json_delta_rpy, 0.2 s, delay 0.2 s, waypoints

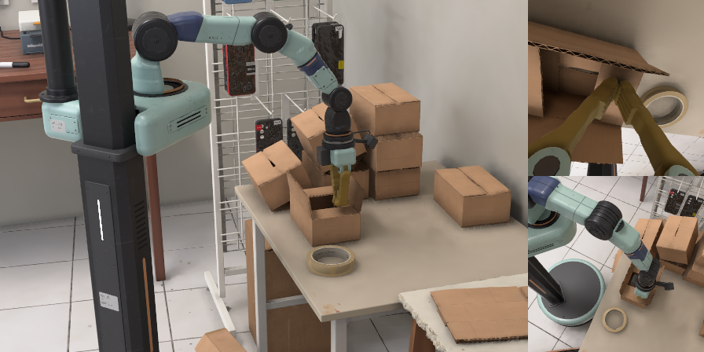R 296 -284 89, -3 -6 -100, -70 -71 6, 0. Camera -1269 -1040 834, 80 48 -37, 51 -86 -3

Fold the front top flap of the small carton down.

{"arm": {"position": {"x": -3.0, "y": 23.8, "z": 41.9}, "rotation": {"roll": -5.5, "pitch": -9.3, "yaw": 0.6}, "grip": 0.01}}
